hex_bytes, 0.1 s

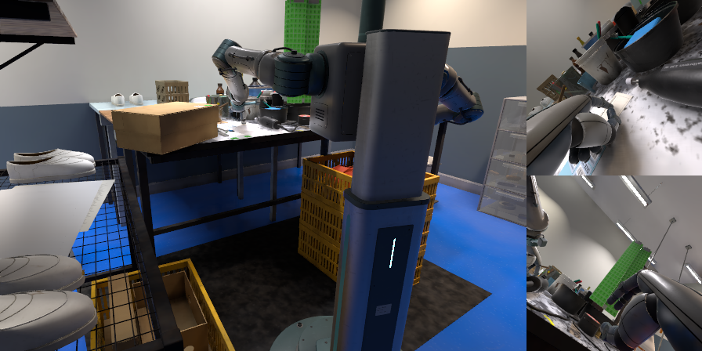R 278 204 1428, -38 47 80, -21 -88 42, 28, tips 14 26 122, 24 69 123, 6 69 123, -9 31 79, -19 32 70. L -105 288 1578, -3 99 14, 10 15 -98, 0, tips 33 -78 95, 28 -112 115, 6 -29 74, -8 -26 69, -19 -28 64. Camera 1083, 0 32 95, 100 -1 0

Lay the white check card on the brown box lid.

800800800800800800B278008008008008008008008008008008008008008008008268677F6800800800FFF800800800804814800800800800800800800800800800
